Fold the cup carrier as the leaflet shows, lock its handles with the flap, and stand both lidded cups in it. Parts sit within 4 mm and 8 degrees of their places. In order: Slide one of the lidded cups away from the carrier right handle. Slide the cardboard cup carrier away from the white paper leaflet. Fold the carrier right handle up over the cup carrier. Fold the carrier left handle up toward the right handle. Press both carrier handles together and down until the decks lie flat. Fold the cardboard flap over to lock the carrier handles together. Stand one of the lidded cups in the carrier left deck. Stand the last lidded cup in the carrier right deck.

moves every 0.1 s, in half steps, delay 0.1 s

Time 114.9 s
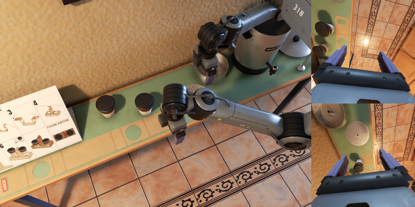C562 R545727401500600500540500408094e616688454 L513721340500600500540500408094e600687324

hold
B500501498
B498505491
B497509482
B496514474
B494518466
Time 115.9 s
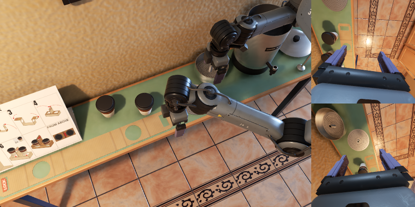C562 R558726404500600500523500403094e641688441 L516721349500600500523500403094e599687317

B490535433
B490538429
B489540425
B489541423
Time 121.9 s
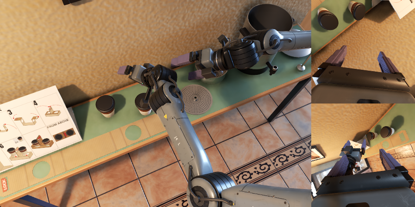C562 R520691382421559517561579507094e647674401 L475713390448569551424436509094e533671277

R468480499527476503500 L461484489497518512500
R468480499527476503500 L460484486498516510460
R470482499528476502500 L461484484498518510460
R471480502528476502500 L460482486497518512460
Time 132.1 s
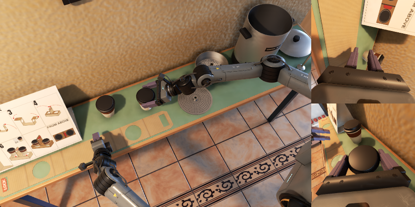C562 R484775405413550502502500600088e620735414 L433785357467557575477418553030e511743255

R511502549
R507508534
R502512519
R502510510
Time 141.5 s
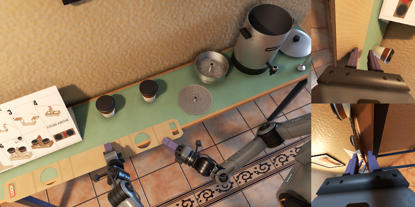C562 R506798357416499554500600500030e625781358 L445793348467557575477418552030e517749238

hold
hold
hold
hold
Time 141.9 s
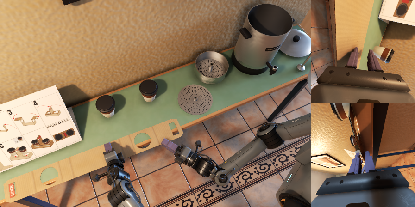C562 R506798357416499554500600501009e625781357 L445793348467557575477418552030e517749238

R503500499
hold
L502502496
R504498500 L500494496
R511490505 L495480496
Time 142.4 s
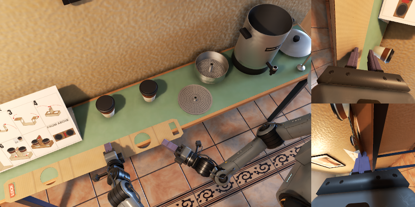C562 R506798357416500554500600500001e625781357 L445793348467557575477418552030e517749238

R517482512501498498500 L496468500
R525476527503496493500 L507472510
R538474542506496487500e533502578 L519482517500502500500
R549474553508494482500 L529492522
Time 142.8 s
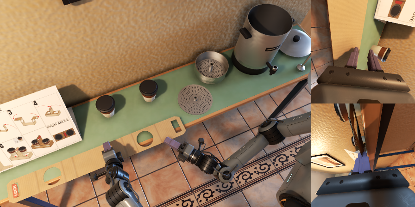C562 R510795359415501553502600501001e628782364 L445788348467557575477418553030e516747238

R551476558511492481500 L537496525500502500500
R553478562511492481500 L539498526
R554480560510492483500 L537498525500502500500
R557482563508492486500e559474584 L537498525
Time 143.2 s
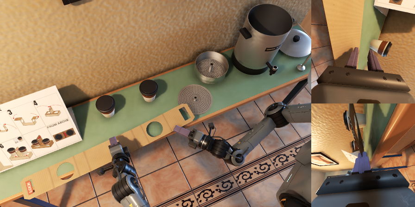C562 R523789374413512548519598510001e643780389 L454786354468558575478418553030e516748238

R560486567508492488500e565468584 L537498525500502500500
R562488567508492488500e571464581 L536498527
R562488566508492488500e576456574 L537498525500502500500
R561488565508492488500e579448569 L537496525
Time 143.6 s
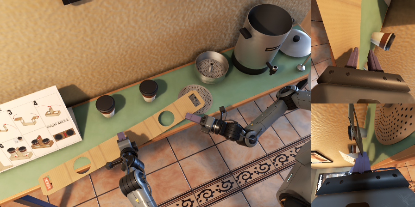C562 R537786388412518543528595517001e660772407 L462786359469558576478418553030e517750239

R560488567508492488500e581442563 L537496525500502500500
R559492564507492490500e583438555 L536496527
R556492561504494491500e580434547 L534496526500502500500
R553494557503494493500e576434537 L530502520
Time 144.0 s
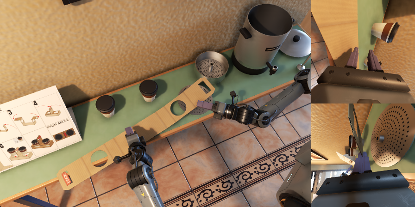C562 R551783402411523539534591524001e678758420 L470785365470558576479418554030e518752242

R547496552504494495500e569440527 L524506515500502500500
R535498540503494499500 L514508508
R522500523501496498500 L505508504
R509500509
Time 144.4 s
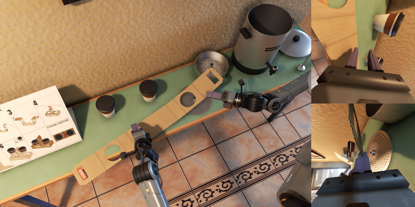C562 R560782412410525535536589527001e690747424 L475786368471558576479418554030e518753243

R501500503
hold
hold
hold
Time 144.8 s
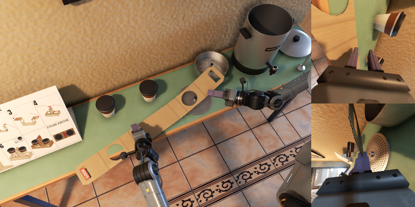C562 R561782413410526535536589527001e690747424 L475786368471558576480418554030e518753243

hold
R497500501
hold
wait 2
L500508500
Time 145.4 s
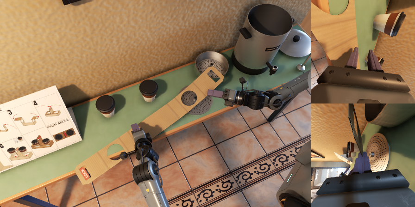C562 R561782413410526535536589527001e690747424 L475786368471558576480418554030e518753243

R498500499 L501516498
L503526499
R498498499 L500530500
R497496497 L500526500
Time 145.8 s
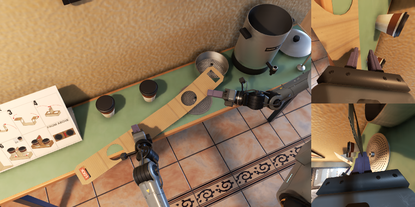C562 R560782413410526535536589527001e690747424 L475791368471558576479418554030e519755243

R494494495501500498500 L500518500
R487482490504500495500 L500512500
R481468485508498493500
R469450477509498489500
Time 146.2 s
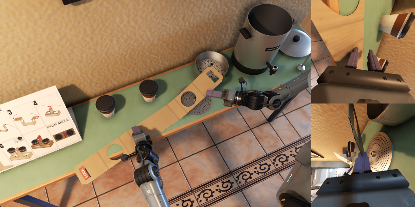C562 R558779411411527536538588529001e687747425 L475793368471557577480418553030e520756243

R457436465511500485500
R447434458514498480500
R442438454516498479500
R440450449515498481500
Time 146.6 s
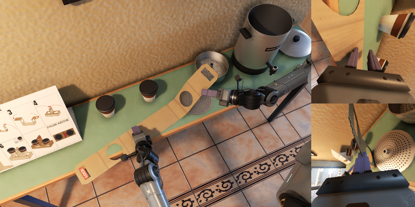C562 R550767405414534538548580536001e676747426 L475793368471557577480418553030e520756243

R434458446515498481500
R433470445516498479500
R431482444516500479500
R430496442516498479500
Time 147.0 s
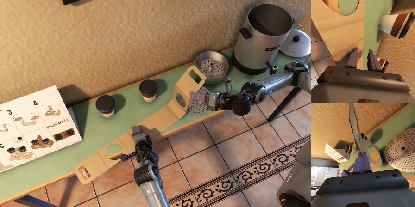C562 R535758394420542543559567545001e651758418 L475793368471557577480418553030e520756243

R427508443516498479500
R429524444516498479500
R434538446515498476500
R442550449517498477500
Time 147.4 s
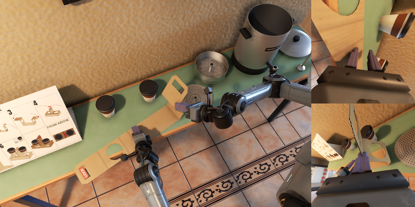C562 R519759382428549549569550552001e627758405 L475793368471557577480418553030e520756243

R446558454517496477500
R459560464514496478500
R472560474512498479500
R482558481512498479500
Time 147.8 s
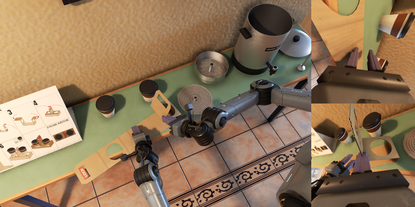C562 R506772372438554557577528557001e609753392 L475793368471557577480418553030e520756243

R487558485514498480500
R492554490510496483500
R496548494509496484500
R502542496508498486500
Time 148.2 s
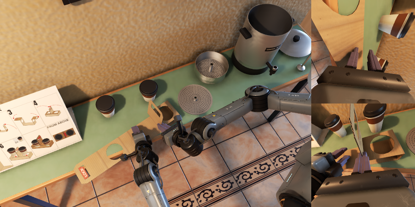C562 R502782369445556562580513559001e605751386 L475793368471557577480418553030e520756243

R503536499506498487500
R506536501505498489500 L502508496
R508534501505498489500 L502506495500500500500
R507528503503498493500 L504494477504498502500
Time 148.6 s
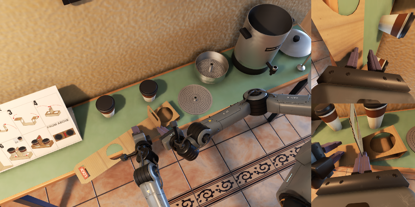C562 R502789369450556566580501560001e603751382 L475793368471557577480418553030e520756243

R505522502502498496500 L505482456507498503500
R504512502499498497500 L505480430513500506500
L507486411518500508500
L512496400518498508500
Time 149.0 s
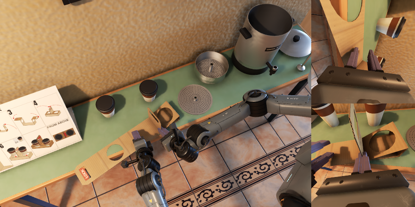C562 R503793370452556567580497560001e603752382 L475790359469552580481414548030e522754231

L508502400518498508500
L488506411521500507500
L464510420521500507500
L439512431518500508500
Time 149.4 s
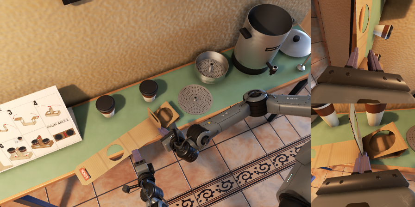C562 R503793370452556567580497560001e603752382 L474790336465536587487407533030e530744208

L420512439518500508500
L414514443518498508500
L415516441518498508500
L415514441518498508500
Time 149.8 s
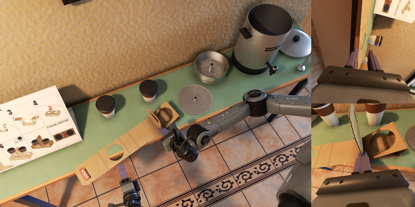C562 R503793370452556567580497560001e603752382 L459793324463523590492403521030e531746208

L414514443519498506500
L415516446519498506500
L419516450516498507500
L437514465513498506500
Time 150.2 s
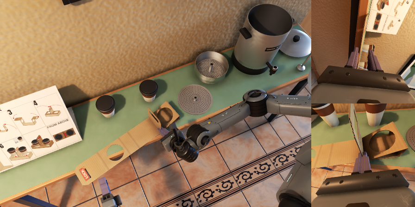C562 R503793370452556567580497560001e603752382 L437796310462506592498400505030e529756220

L457510478507498503500
L481506489504498502500
hold
L501502498
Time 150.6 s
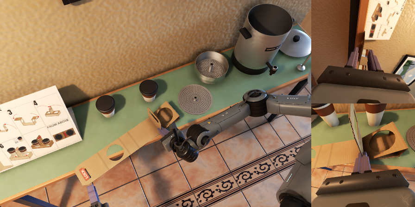C562 R503793370452556567580497560001e603752382 L429798306461499592500400499030e526758227

hold
L500500500
L496500505
L491500511
L485502518
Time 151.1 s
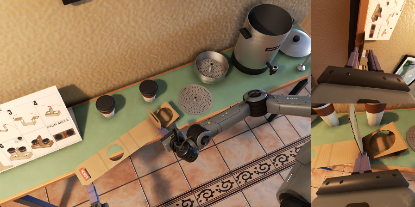C562 R503793370452556567580497560001e603752382 L428798307461500592500400500030e526758229

L481500522
L484500521
L489500515
L495502506
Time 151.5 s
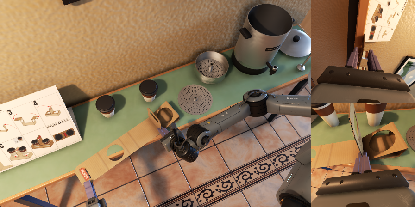C562 R503793370452556567580497560001e603752382 L425798311461500592500400500030e523757235

hold
hold
L501500498500500500470
hold
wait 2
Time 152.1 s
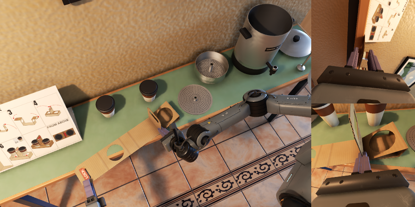C562 R503793370452556567580497560001e603752382 L424798312461500592500400500030e523757236

hold
hold
hold
hold
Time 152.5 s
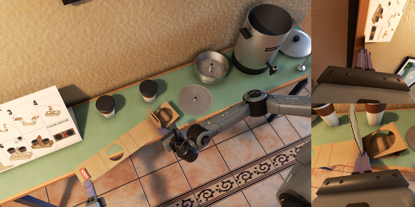C562 R503793370452556567580497560001e603752382 L424798312461500592500400500001e523757236

L500498500
L500492500497500503500
L500480500492500507500
L504458502488500517500
L509438504484500521500
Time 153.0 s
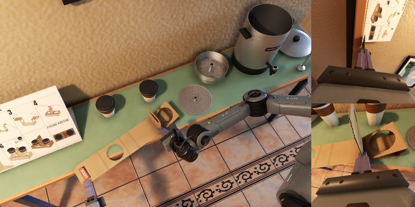C562 R503793370452556567580497560001e603752382 L424795312461501592505400504001e523755230

L517422510481500522500
L525414518481500522500
L533414524485502519500
L540418529489504515500
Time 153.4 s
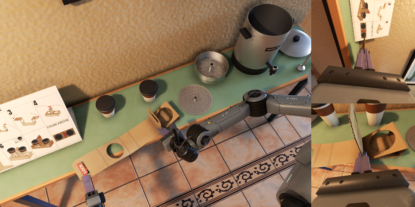C562 R503793370452556567580496560001e603752382 L428776314458507591523404517001e523743216

L546420534490504513500
L549424538490504513500
L553430542487504514500
L559436544487504514500
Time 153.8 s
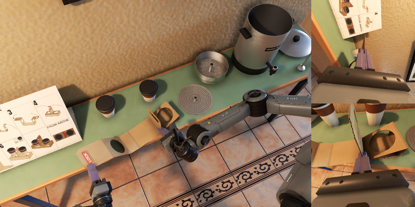C562 R503793370452556567580496560001e603752382 L436761321458509590532408524001e524736210

L564444549486504516500
L567452550486504516500
L570460554486502516500
L574470555484502517500
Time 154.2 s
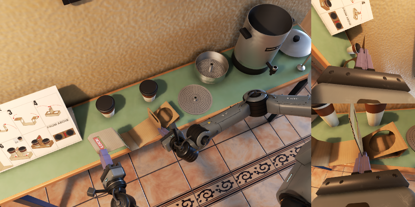C562 R503793370452556567580497560001e603752382 L450748331456512589543416533001e524729207

L575480558483504519500
L575492558482504520500
R504500502 L570504554481502522500
R504490502 L564516547479502523500e488520527
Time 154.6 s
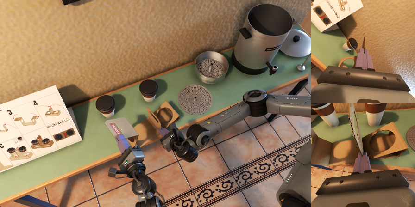C562 R503793370452557567580497560001e603752382 L466743344454516587556429542001e522731210

R504466502497500503500 L553524539479504523500
R505446504 L539526531482504520500
R510438511497500503500 L524520520488502512500
R518438515498498504540 L512510508494502504500
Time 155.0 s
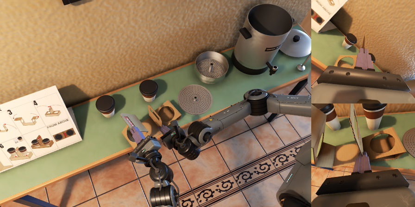C562 R504786370451557566580498560001e604752383 L478747352451519585568447551001e520737216

R522440519501498503540 L504504502497502501500
R520446518503498503540
R509464513507492508540
R496480505513486515540
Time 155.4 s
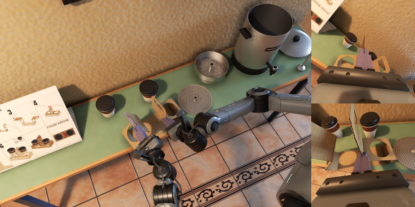C562 R509773374449557565579501561001e608755387 L480749353450520585569450552001e520738217

R487492499518482519540
R484500493520480520540
R485502489519480522540
R489502486517480521540
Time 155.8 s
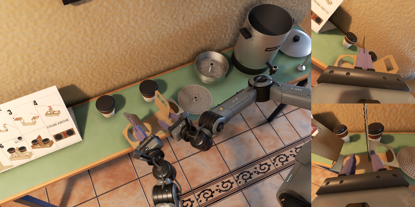C562 R507770373435541563570502571052e608744397 L480749353451520585569450552001e520738217

R491502485516478518527
R490504484516480518500 L502500501
R489504486515484516500 L506504505
R488504483510486511500 L512508508
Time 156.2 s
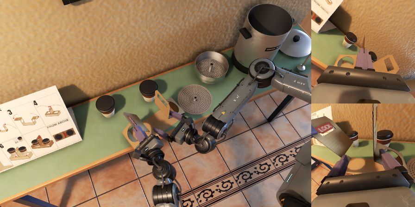C562 R504770370419519555557501582094e601719399 L480749354451520585569450552001e520738218

R483504484506492505500 L518514513
R482504485 L523516517
R486504487500500500500 L521514516
R491504491 L515510511
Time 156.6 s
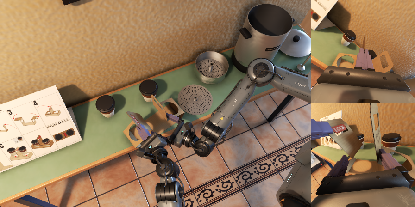C562 R500771367416513552553500585094e597717394 L484752357451520585569450552001e520742220

R495502496
hold
hold
hold
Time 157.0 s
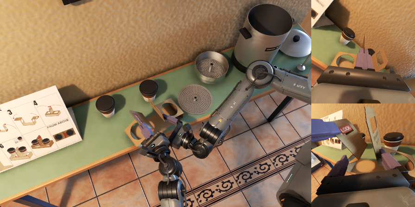C562 R499771366416513552553500585094e597717394 L485752358451520585569450552001e520743221

R499500502500504500500
R498500504500508500500
R493500506500514500500
R490500507500518500500
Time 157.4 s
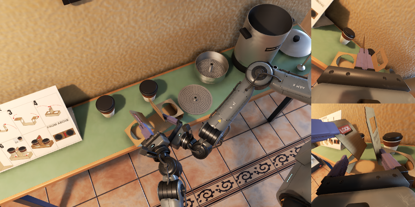C562 R499771366417514555555500583094e597719393 L485752358451520585569450552001e520743221

R492500507500520500500
R494500508500520500500
R495500506500516500500
R497500503500510500500 L502500501500500500521
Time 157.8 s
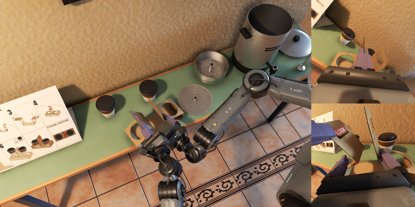C562 R497771368427514567568500573094e596728387 L485752358451520585569450552001e520743221

hold
R500500500
hold
hold
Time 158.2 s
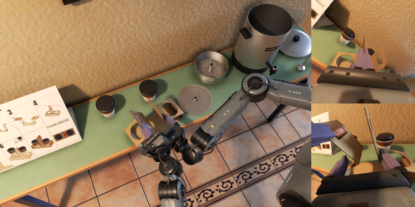C562 R497772369429514570570500571094e595729386 L485752358451520585569450552014e520743221

hold
hold
L503498493
R500500500500500500490 L509496484501500498522
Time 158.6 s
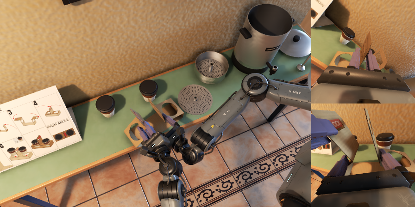C562 R497772369429514569570500571094e595729387 L486752357451520585569450552022e520742220

R502500501500502500490 L512496473500502496500
R502500501500504500490 L513494466501506492500
R504500500498506499500 L508496468506512483500
R508500501497506497500 L498500475507516475500
